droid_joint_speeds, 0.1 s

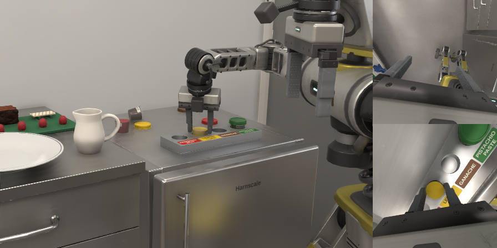R joints 114 98 -112 129 -101 106 -38, 268 -438 48, -10 -25 -96, -93 38 0, 45. L joints 12 132 22 113 -37 100 -148, 271 299 309, 0 0 -100, 0 -100 0, 110. Torso joints 346. Base. Camera 632 1137 516, -19 -94 -27, -98 19 3

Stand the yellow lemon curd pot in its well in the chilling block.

[0.00, 0.00, 0.00, -0.01, -0.01, 0.00, -0.01, 0.38, 0.00, 0.00, 0.00, 0.00, 0.00, 0.00, 0.00, 0.00, 0.000, 0.000, 0.000, 0.00]
